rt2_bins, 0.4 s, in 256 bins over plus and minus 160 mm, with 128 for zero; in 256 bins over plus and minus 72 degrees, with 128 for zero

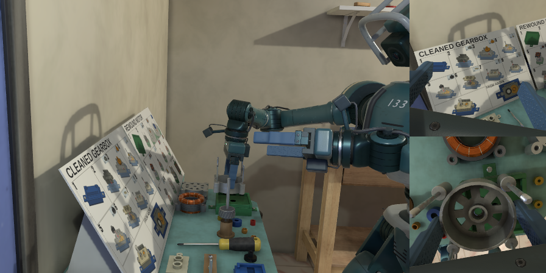R 480 -162 104, 10 0 -100, -5 -100 0, 89. L 477 220 297, 89 -45 -7, -44 -81 -38, 110. Base. Camera 670 921 453, -10 -98 -20, -99 9 4

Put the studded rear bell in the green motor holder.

0 115 112 106 128 128 129 70 128 128 128 128 128 128 0 128 128 128
